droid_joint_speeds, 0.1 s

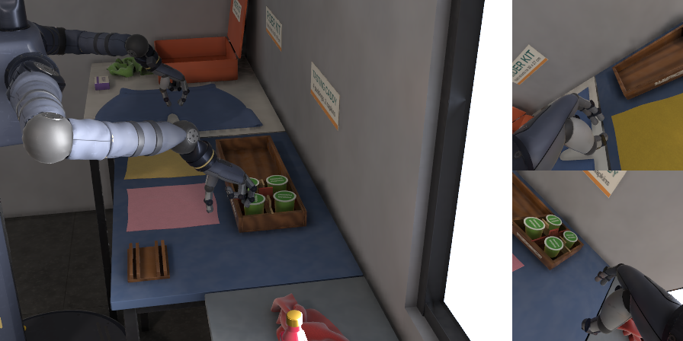R joints 57 95 -73 118 64 -42 35, 453 -440 171, 0 0 -100, 100 0 0, 74, tips 15 2 124, 24 91 126, 7 91 125, -10 40 66, -21 39 60. L joints 50 65 -57 119 45 -71 54, 521 279 170, 0 0 -100, -100 0 0, 22, tips 15 -28 124, 24 -66 125, 7 -65 125, -10 -40 66, -22 -39 59. Torso joints 720. Base. Camera -2 -1794 960, 33 84 -44, 93 -37 -1

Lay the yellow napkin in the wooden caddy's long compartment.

[0.00, -0.10, 0.02, -0.08, 0.00, -0.07, -0.02, 0.23, 0.000, 0.000, 0.000, 0.000, 0.000, 0.000, 0.000, 0.000, 0.000, 0.000, 0.000, 0.000, 0.000, 0.000, 0.000, 0.01, -0.07, -0.02, -0.13, 0.02, 0.03, -0.07, 0.77, 0.000, 0.000, 0.000, 0.000, 0.000, 0.000, 0.000, 0.000, 0.000, 0.000, 0.000, 0.000, 0.000, 0.000, 0.000, 0.000, -0.113, 0.002, -0.39]
